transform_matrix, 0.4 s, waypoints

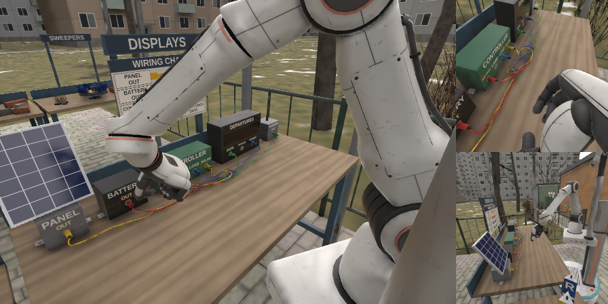R 480 398 164, 30 34 -89, 40 -89 -21, 23, tips 24 36 154, 24 98 156, 9 62 105, -14 57 94, -30 56 84. Base. Camera -142 374 594, 85 -27 -44, -31 -95 -1
matrix: 0.868 0.398 0.298 0.480 0.293 -0.894 0.340 0.398 0.402 -0.207 -0.892 0.164; gripper: 0.023; thumb: 0.024 0.036 0.154; index: 0.024 0.098 0.156; middle: 0.009 0.062 0.105; ring: -0.014 0.057 0.094; little: -0.030 0.056 0.084
base: 0.000 0.000 0.000

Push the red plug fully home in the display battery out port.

matrix: 0.872 0.394 0.290 0.462 0.295 -0.896 0.331 0.387 0.390 -0.203 -0.898 0.175; thumb: 0.024 0.035 0.155; middle: 0.009 0.062 0.106; little: -0.030 0.055 0.085
